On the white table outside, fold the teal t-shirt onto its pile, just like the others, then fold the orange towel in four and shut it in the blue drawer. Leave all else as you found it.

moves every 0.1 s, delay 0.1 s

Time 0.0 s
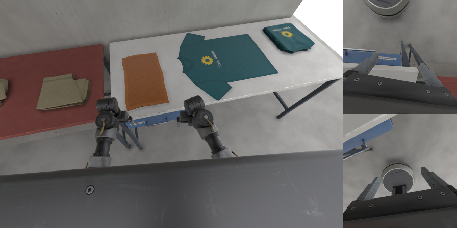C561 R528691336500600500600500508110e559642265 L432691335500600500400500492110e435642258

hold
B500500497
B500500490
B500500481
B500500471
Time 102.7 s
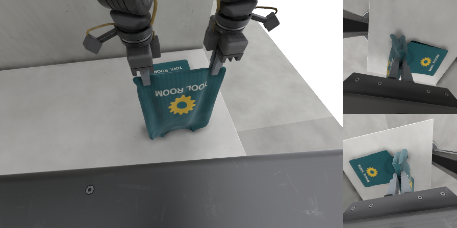C561 R533579332500600501520501402008e592492321 L485579322500600501480499598008e425492314

B548500500
R500499498 L500499497 B538500500
B522500500
hold
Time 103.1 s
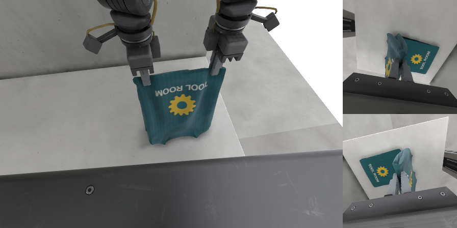C562 R533580331500600499520499402008e592492316 L485580321500600499480501598008e425491309

hold
hold
hold
hold
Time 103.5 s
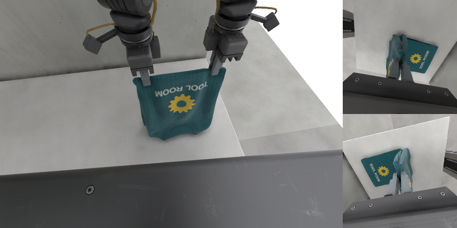C561 R533579331500600500520500402008e592492320 L485580321500600500480500598008e425492312

hold
hold
hold
hold
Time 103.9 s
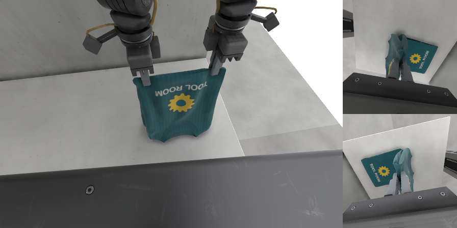C561 R533580331500600500520500402008e592492318 L485580321500600500480500598008e425491311

hold
hold
hold
hold
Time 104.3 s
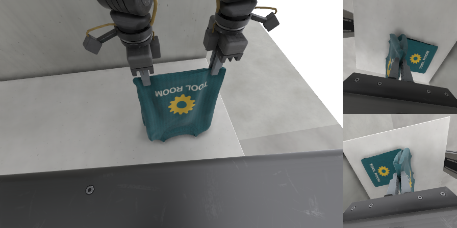C561 R533580331500600500520500402008e592492319 L485580321500600500480500598008e425491311

hold
hold
hold
hold
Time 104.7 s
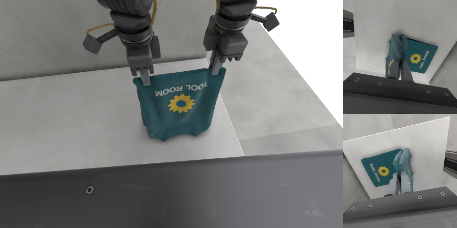C561 R533580331500600500520500402008e592492319 L485580321500600500480500598008e425492312

hold
hold
hold
hold
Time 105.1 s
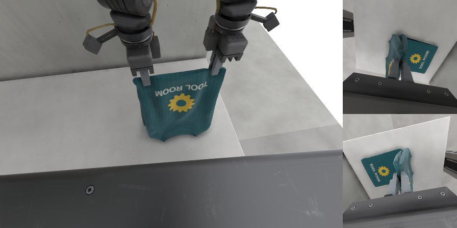C561 R533580331500600500520500402008e592492319 L485580321500600500480500598008e425492311

hold
hold
hold
hold
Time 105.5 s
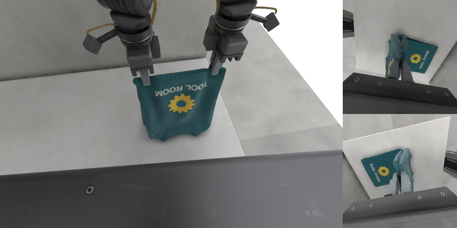C561 R533580331500600500520500402008e592492319 L485580321500600500480500598008e425491311

hold
hold
hold
hold
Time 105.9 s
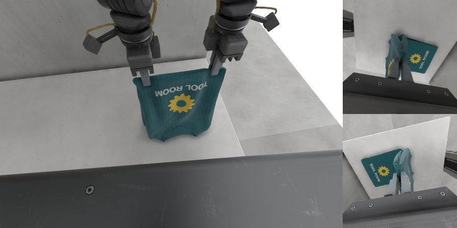C561 R533580331500600500520500402008e592492319 L485580321500600500480500598008e425491311

hold
hold
hold
hold
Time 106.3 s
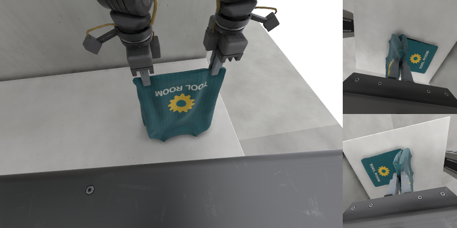C561 R533580331500600500520500402008e592492319 L485580321500600500480500598008e425491311

hold
R500500500 L500500500
R500502502 L500502502
R499503504 L499503504
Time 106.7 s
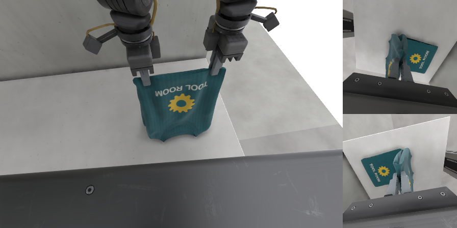C561 R533580331500600500520500402008e592492319 L485580321500600500480500598008e425492311

R498505506 L498505506
R498507508 L498507508
R498509510501500500500 L498509511501500500500
R498510512 L498510512
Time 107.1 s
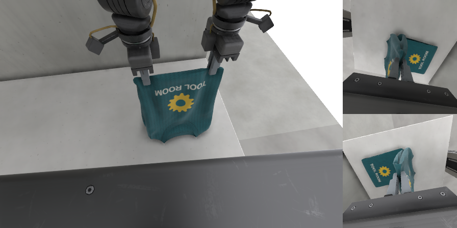C561 R533582334500600500520500402008e591494320 L484583324500600500480500598008e425493313

R498512514 L497512513
R497514515 L497513515501500500500
R496515517501500500500 L496515518
R496516519 L496517519
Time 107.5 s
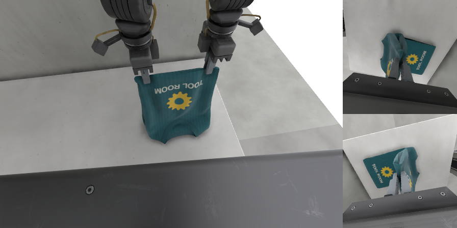C561 R532588340500600501520501402008e589498324 L483588330499600501480499598008e425497315

R496518520501500501500 L496518520501500500500
R496519521502500501500 L496518520
R496519521 L496519521502500500500
R496519520 L496519521
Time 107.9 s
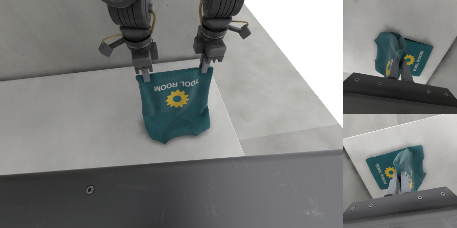C561 R530595348500600503520503402008e586503328 L481595338500600502480498598008e426503319

R495519520501500500500 L496519521e505511506
R496519521 L496519520501499500500e505511506
R496519521501500500500 L496519520502499501500
R496519521502500501500 L496519521
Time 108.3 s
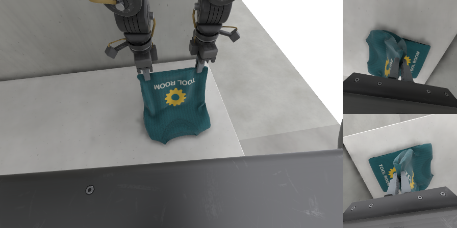C561 R528603357500600503520503402008e582510332 L479604347499600503480496598008e428508322

R496519521 L496519521501500500500
R496519520 L496519521501500500500
R496519520501500500500 L495519520502500500500
R495520520502500500500 L495520520
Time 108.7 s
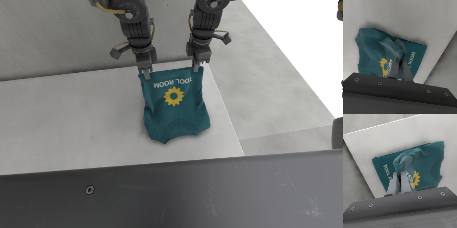C561 R527612366499600504520505402008e578516335 L478612356499600505480495598008e429515325

R495519521 L496519520
R496519520 L496519520501500500500
R496520520501500500500 L496520521502500500500
R496520520 L496520521
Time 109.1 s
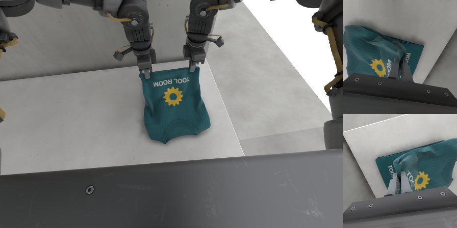C561 R525620374499600506520506402008e572523338 L476620364499600506480494598008e431522328

R496520520502500501500 L496519520
R496520520 L496519520501500500500
R496520520 L496520520502500500500
R497519520501500500500 L496520520
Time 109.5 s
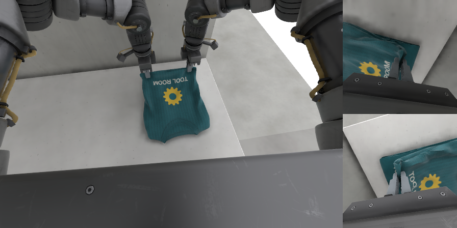C561 R523629383498600507520508402008e567531340 L474628373499600507480493598008e434530330

R496519519502500500500 L496519519
R496518518 L496518518501500501500
R496517516e485522501 L497517517e508522503
R497515515e486522500 L497515516502500500500e508524502
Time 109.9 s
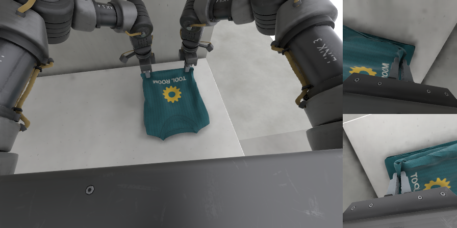C561 R521636391498600509520509402008e560539341 L473636381498600508481491598008e439538331

R498514514501500500500e487521500 L497514513e505520501
R497512512e487518499 L497512512e508517501
R498510510501500500500e488516499 L498510510
R498508508 L499508508
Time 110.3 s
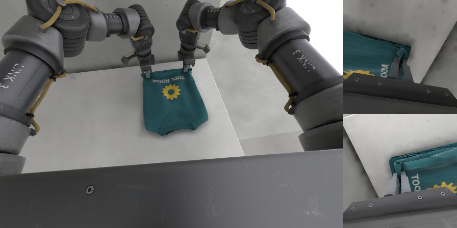C561 R520642396498600509520509402008e554548341 L472642386498600509480491598008e442547332

R499507507501500500500 L499507506502499501500
R499505505 L499505505
R499503503501500500500 L499503503
L499501501500500500500
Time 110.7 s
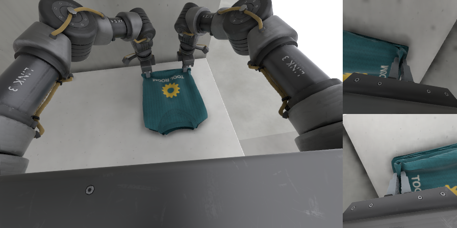C561 R520645399498599510520510403008e549552340 L471645389498599511480489597008e445550332

hold
hold
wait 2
R500499500500500500520 L500499501500500500520
R500498501 L500498501499501500500
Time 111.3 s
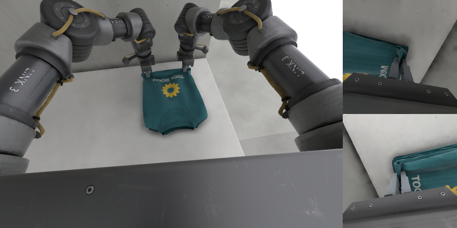C561 R520645399498599510520511403008e549552340 L471645389498599511480489597008e445550332

hold
R500500500500500501500 L500499501500500500500
hold
R500500500
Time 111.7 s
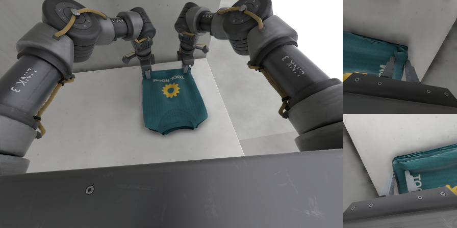C561 R520644399498599510520511403028e549552340 L471644389498600510481490598028e446550332

R499499503 L500500503501500500500
R498499506502500500500 L499500506502500500500
R498499508 L498499508503500500500
R498499509502500500500 L498499509e503506499
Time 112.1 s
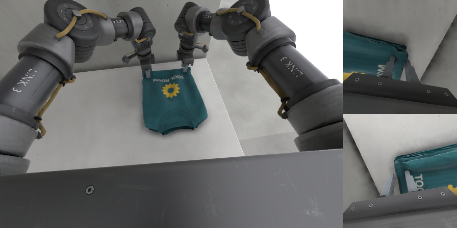C561 R519644400497599511520512403028e549553340 L471644391498599511481489597028e446551332

R498499509503500501500 L498498509502500501500e505508498
R498499508503500501503 L498499508503500501503e503507500
R499499508502500500500 L499499508e503504499
R498497508502500500504 L498498508503500500504
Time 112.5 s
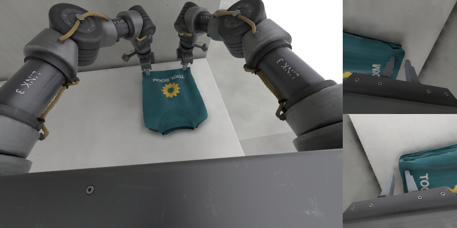C561 R519644404496599515519515403028e547554340 L470644395497599515481485597028e447554331

R498493506503500500500 L499493506503500500500
R499486504504500501506 L499486504503500501506
R500484501504500501500 L500484501503500501500
R501483501503500501500 L500483501503500501508
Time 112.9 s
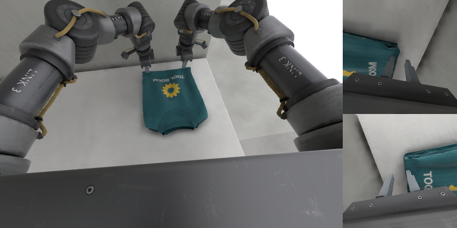C561 R518640406496598519519520404034e547552340 L470640397496598519481481596032e447551331

R500483501503500501500 L500483501503500501500
R500484501503500501503 L499484501503500500500
R502485499 L498485499502500500500
R505485497500500500503 L496485495501500500504
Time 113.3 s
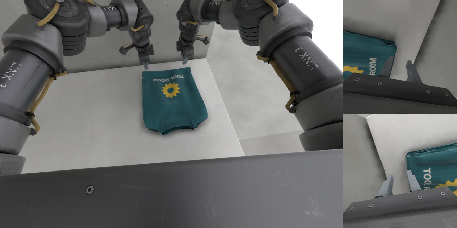C561 R518633407495597523519524405037e553546341 L469634397496597523481476595036e443546332

R509480493 L495480490
R512475490500500500503 L492475485500500500503
R514471486 L490471482
R516471483500500500503 L490471478499500500503
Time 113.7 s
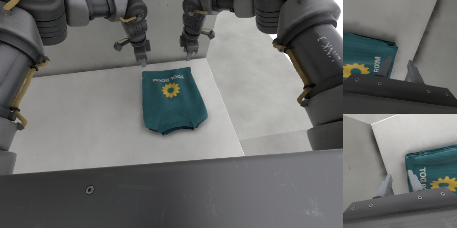C561 R522625404495597524519524405043e560538341 L467625393495597524481476595043e435538331

R517473481 L491473475
R517476479500500500503 L491476473499500500503e475475492
R517479478 L491479473
R515482478 L492483474
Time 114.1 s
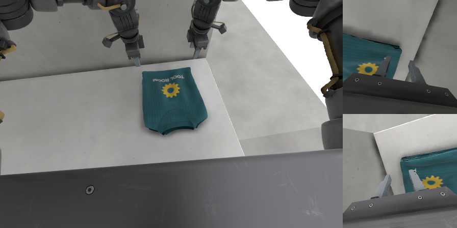C561 R528615397495597524519525405049e573528339 L463615384495597524481476595049e424528329

R512488482 L495488478500500500500
R508492487 L496492484
R505497493 L498496492
hold
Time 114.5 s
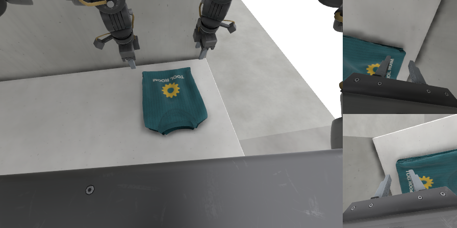C561 R533609390495597524519525405049e583522337 L461609375495597524481475595049e416523326

R500500500
hold
hold
hold
B499500500
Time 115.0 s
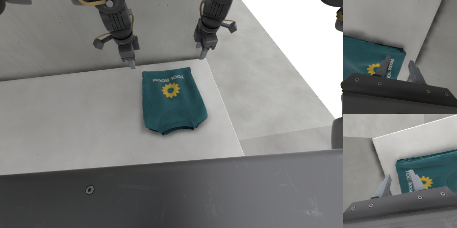C561 R534609389495597524519524405049e583522336 L461609374495597524481476595049e416523326

B492500500
B480500500
B466500499
B454500499
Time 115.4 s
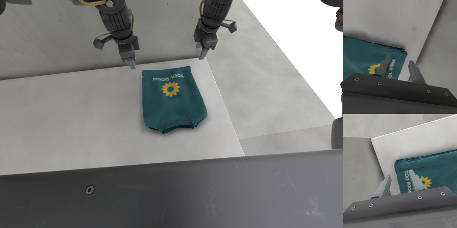C561 R534610388495597523519524405049e583522335 L461610374495597523481477595049e416523324

B445500499
L500496494 B441500499
B441500499
B444500499
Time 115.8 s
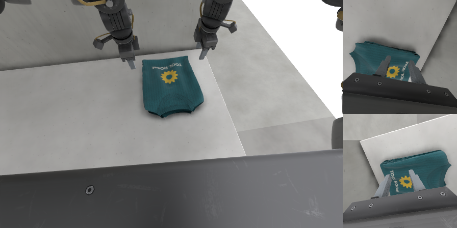C561 R534609389495597524519524405049e583522337 L460609374495597524481476595049e416523326

B450500499
B463500499
B475500500
B489500500
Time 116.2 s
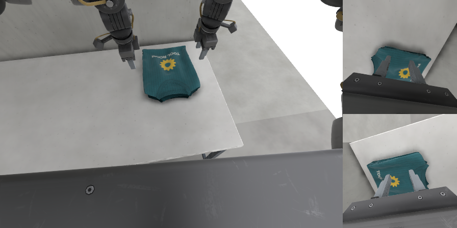C561 R534609389495597524519525405049e583522337 L460609374495597524481476595049e416523327

B498500503
B501500508
B501500516
B500500522
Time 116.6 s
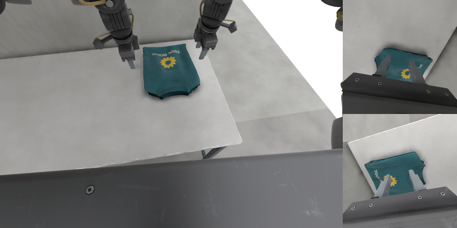C561 R534609389495597524519525405049e583522337 L460609374495597524481476595049e415523325

R498497497 B500500529
L498499498 B500500534
B500500540
B500500545
